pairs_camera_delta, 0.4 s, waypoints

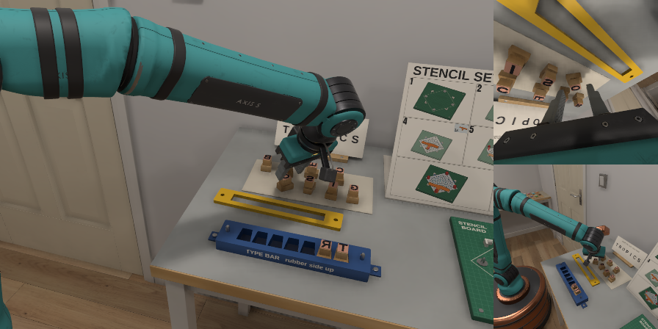R 95 14 864, -26 50 83, -86 26 -43, 41. Camera 542, 2 -84 -54

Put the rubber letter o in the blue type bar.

position x=-5 y=+15 z=+21
